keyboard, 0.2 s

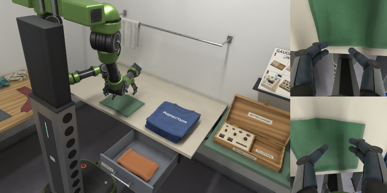R -43 953 1563, 15 99 4, 88 -11 -46, 51, tips 0 -34 146, 12 34 147, -12 33 147. L -201 953 1475, -2 99 14, 76 11 -64, 50, tips 0 34 145, 12 -33 146, -12 -33 146. Base. Camera 1854, 4 53 84, 100 -8 0

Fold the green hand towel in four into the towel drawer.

R> a7 f10 w20 e6 j4 L> d12 f10 s6 k4 q6 l1
